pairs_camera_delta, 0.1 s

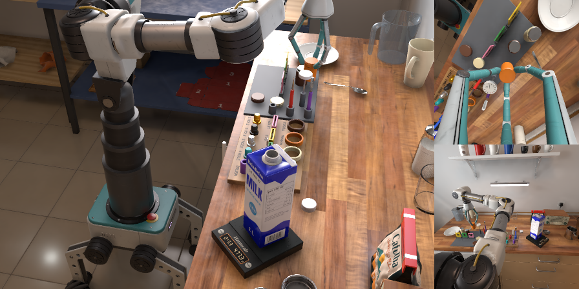R 268 -238 1454, 0 77 63, 100 3 -4, 34, tips 0 -22 199, 21 13 200, -21 12 199. Base. Camera 1770, 0 -77 -63

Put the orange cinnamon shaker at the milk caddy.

position x=-4 y=-41 z=-52 rotation rx=-0.1 ry=-0.1 rz=+0.0 grip=-15 thumb thumb_x=+0 thumb_y=+16 thumb_z=-5 index index_x=-22 index_y=-13 index_z=-8 middle middle_x=+22 middle_y=-12 middle_z=-8 | base forward=+0 left=+0 turn_left=+0.0
